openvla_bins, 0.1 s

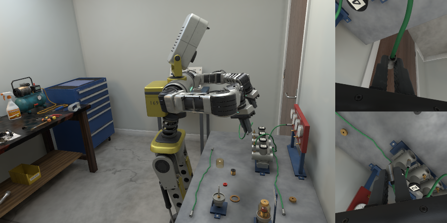R 385 89 1129, 38 90 21, -55 4 83, 11. L 534 -37 1458, 50 71 50, -48 -26 84, 11. Base. Camera 725, -7 -94 -32

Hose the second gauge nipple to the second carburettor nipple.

133 121 138 138 143 117 0 130 130 113 129 144 134 0 128 128 128
